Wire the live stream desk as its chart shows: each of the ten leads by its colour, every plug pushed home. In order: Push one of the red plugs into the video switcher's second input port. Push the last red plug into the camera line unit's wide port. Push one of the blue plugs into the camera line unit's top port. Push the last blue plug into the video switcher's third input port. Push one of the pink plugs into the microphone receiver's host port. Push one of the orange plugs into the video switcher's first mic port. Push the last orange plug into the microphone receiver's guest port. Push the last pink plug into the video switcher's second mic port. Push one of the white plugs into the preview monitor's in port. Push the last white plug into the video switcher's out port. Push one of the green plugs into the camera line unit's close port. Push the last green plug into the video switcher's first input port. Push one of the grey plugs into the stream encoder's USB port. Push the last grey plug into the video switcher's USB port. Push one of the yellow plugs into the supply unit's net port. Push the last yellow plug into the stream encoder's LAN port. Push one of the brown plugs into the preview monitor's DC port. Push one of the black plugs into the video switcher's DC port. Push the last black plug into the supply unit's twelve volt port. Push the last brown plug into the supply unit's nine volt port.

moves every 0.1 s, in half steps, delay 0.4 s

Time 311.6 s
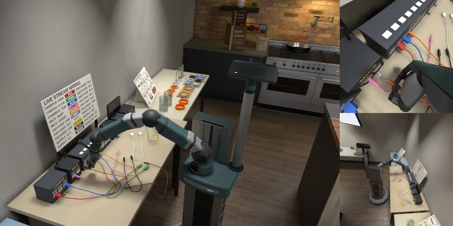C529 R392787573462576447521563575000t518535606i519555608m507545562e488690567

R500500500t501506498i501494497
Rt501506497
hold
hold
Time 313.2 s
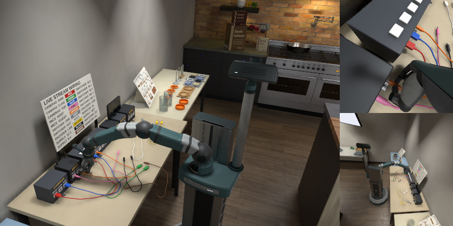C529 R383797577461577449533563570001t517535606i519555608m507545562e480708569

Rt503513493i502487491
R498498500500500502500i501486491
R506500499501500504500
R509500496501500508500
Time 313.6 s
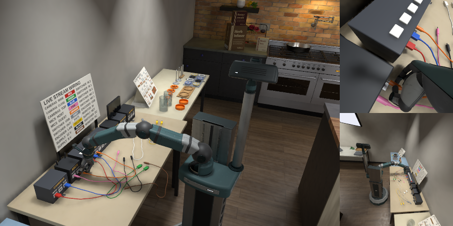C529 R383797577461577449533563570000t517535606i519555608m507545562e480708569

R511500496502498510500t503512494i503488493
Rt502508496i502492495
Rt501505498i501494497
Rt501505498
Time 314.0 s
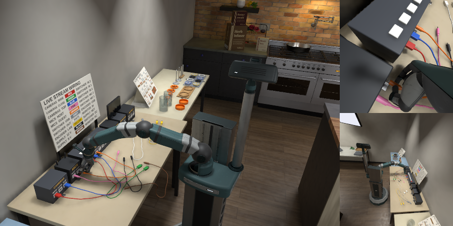C529 R383797577459576450532564570000t517535606i519555608m507545562e480706569

R502498500
R502498500
hold
hold
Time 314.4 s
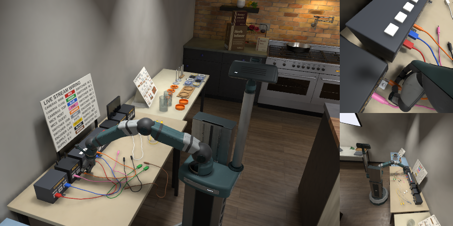C529 R385797576457575450529564571000t518535606i519555608m507545562e482702568

R498500500501498504500
R498498500502496510500
R496498503502498510500
R494498503
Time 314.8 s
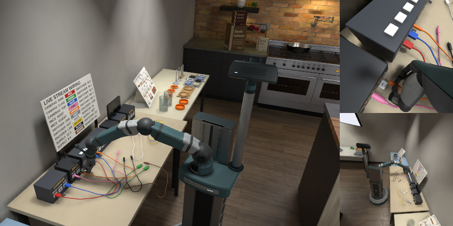C529 R385797576457575450529564571001t518535606i519555608m507545562e482702568

R493500503
R493500503
R493500503
R493500503
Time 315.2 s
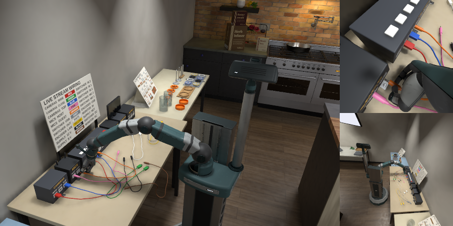C529 R384796577454573450524565572001t518535606i519555608m507545562e483700568

R494502501
R496500501t502507497i502493496
Rt502508496i502491494
Rt502510495i502490493
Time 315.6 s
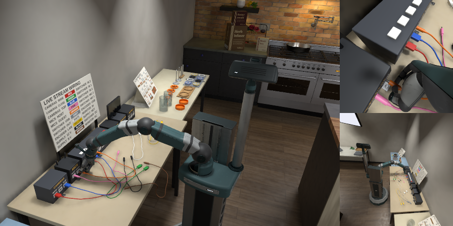C529 R383796577453573450524565572001t518535606i519555608m507545562e482702569

Rt503512494i502488492
R494498501t503514493i503487491
R490500502
R487500505
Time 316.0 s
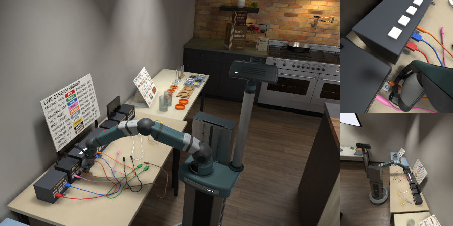C529 R382797577453573450524565572000t517535606i519555608m507545562e482702569

R487500505
R485498505
R483500505
R481498506
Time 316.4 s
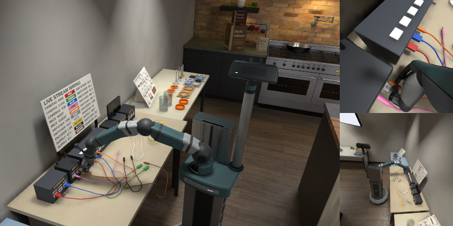C529 R381796578453573450524565572000t517535606i519555608m507545562e482703569

R479498506
R483500505
hold
hold
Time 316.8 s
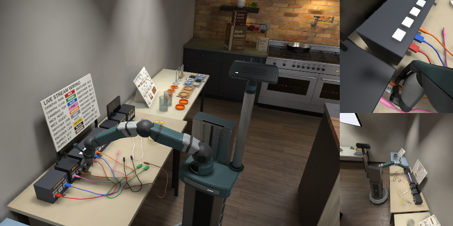C529 R380796578454573450525565572000t516535606i519555608m507545562e481706569

R494500501t504512494i503488492
R504502499t502506498i501494497
R504502499t500499500i500501500
Rt500497501i500503500
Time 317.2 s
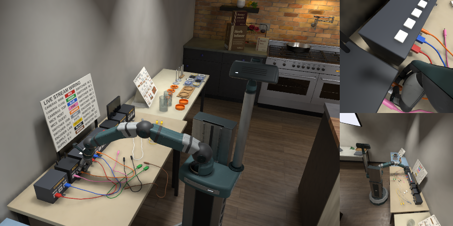C529 R379796578454573450525565572000t515535605i519555608m507545562e480707569

Rt499495501i499505500
R502500498t500494500i499509499m500499504
R506488497t502493501i499507500m500498507
R513472495t502497500m500499509
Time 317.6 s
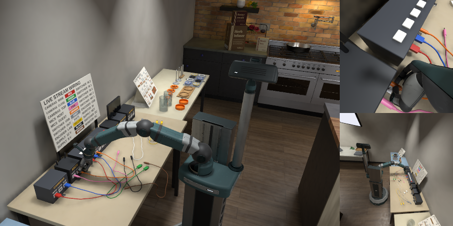C529 R379796579453573450524565572001t515534606i519556608m507545562e481705569

R521452494500498500500t502501500m499499507
R528442489500494500500m499500505
R543448478504480497500
R557460465507464495500t501501500
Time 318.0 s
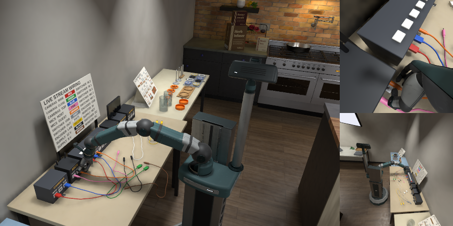C529 R380795578453573450524565572012t516527607i518564608m507543567e481704569

R568474453511444494500
R576484441513428492500
R582490436512422490500
R582490436513420492500
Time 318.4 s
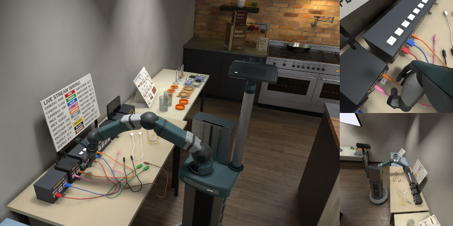C529 R388784575459574447517563576010t517529607i518565608m506543573e487692568

R583490434513418492500
R583490432511418492500m500501501
R582492430511416492500
R582492430511414492500
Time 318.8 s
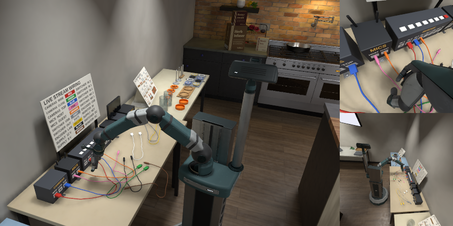C529 R406781562493581442479556580010t518529607i518565608m506543573e495680563

R584490429509412492500
R586490427509410492500
R586492425509408492500
R588492425507406493500
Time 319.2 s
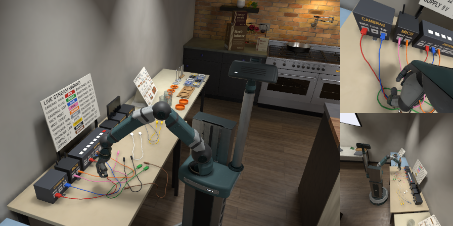C529 R426779548530585457437552558010t518529607i518565608m506544574e503671558

R590492424507402493500
R592492424507400493500
R594492424505398493500
R594492425505398495500
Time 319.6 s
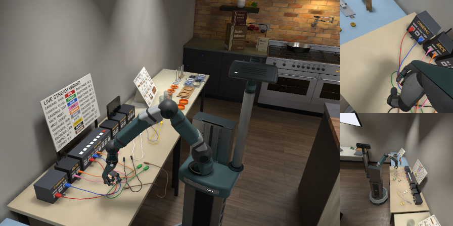C529 R445777534552585492416553509010t518529607i518565608m506544574e512665551

R596492427505396495500
R598490427505394493500
R599492429505392493500
R596492435503394493500
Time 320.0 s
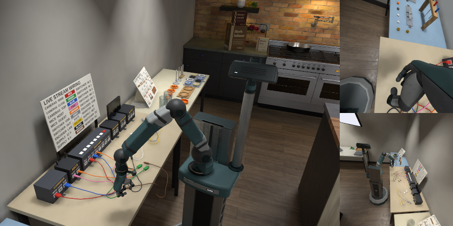C529 R465775520546582535434557452010t518529607i518565608m506544574e521660544

R578494451503414495500
R555496465501440496500
R527498481502468498500
hold
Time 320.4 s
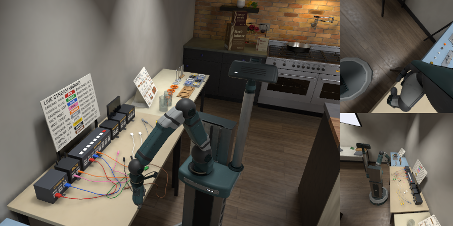C529 R485774506508579560490561421010t518529607i518565608m506544574e532657538

hold
hold
hold
B495500494
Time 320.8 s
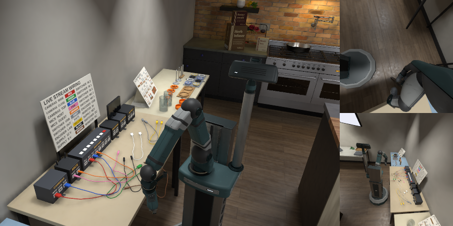C529 R494773500486579560522562424010t518529607i518565608m506544574e539655536

B487500485
B478501473
R501498504 B470501463
B462502454
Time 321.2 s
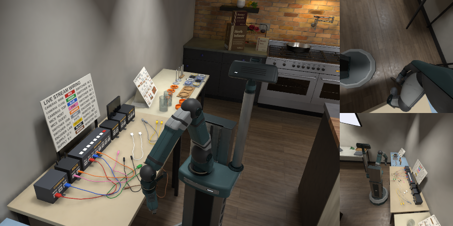C529 R494773500487579560522562424010t518529607i518565608m506544574e539656536

R500500502 B454502446
R501500504 B448503438
B443504432
B438504426
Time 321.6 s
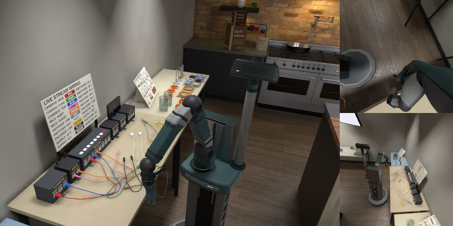C529 R493773515492579561515562423010t518529607i518565608m506544574e540656545

R500498502 B435504425
B434505422
B434505420
B435505423
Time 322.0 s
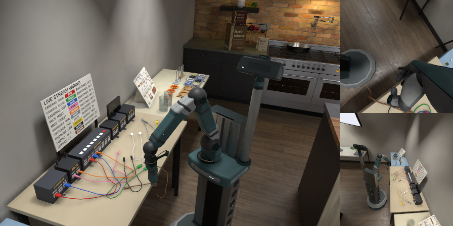C529 R497773550505579562499562421010t518529607i518565608m506544574e549656569

B437505426
B440504429
B445504436
B451503442
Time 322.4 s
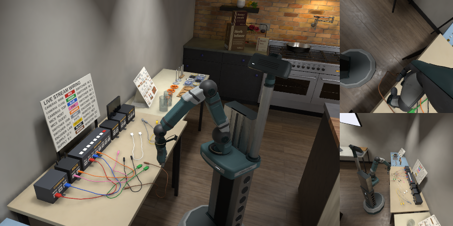C529 R511773591519579559481562424010t518529607i518565608m506544574e566656597

B458503451
R497500496 B466502460
R497502496 B473502470
B482501481
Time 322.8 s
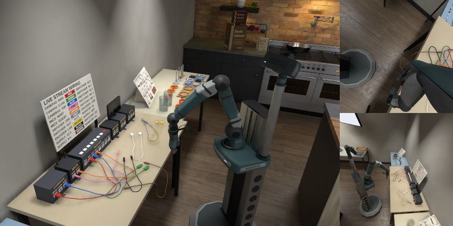C529 R532773623531579553465562429010t518529607i518565608m506544574e587656617

R500500498 B492501491
B501501494
B509501487
B518500475
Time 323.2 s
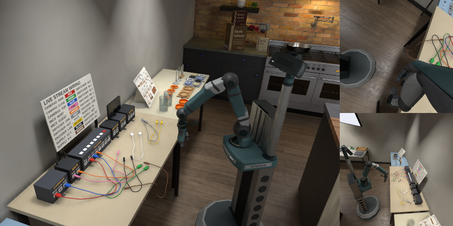C529 R546773638537579549457562434010t518529607i518565608m506544574e601656627

B526500464
R496502501 B533499454
B540498445
B547498438
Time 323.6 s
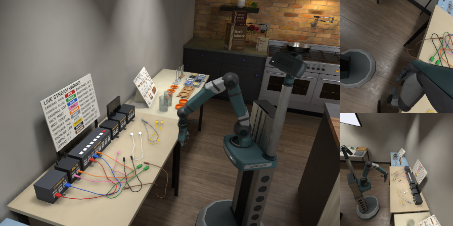C529 R545773639537579549456561435010t518529607i518565608m506544574e602655628

R498500502 B553497433
B558496426
B562495422
B565495419
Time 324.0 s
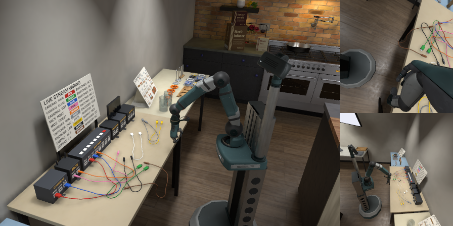C529 R532773650544579544448562441010t518529607i518565608m506544574e589656632

B567494418
B568494416
B569494417
B567494420
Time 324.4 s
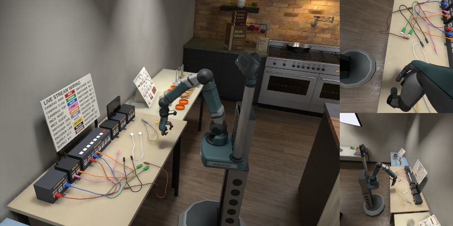C529 R514773672552579533436562454010t518529607i518565608m506544574e566655641

B565494422
B563494427
B559495434
B553496440
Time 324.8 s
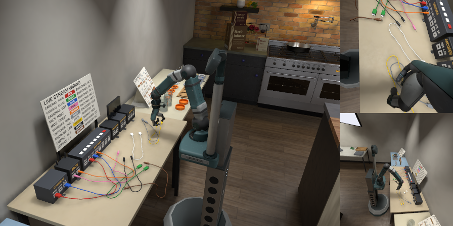C529 R499773702559579519427562471010t518529607i518565608m506544574e542656658

B547496446
B541497453
B534497463
R500500498 B527498471
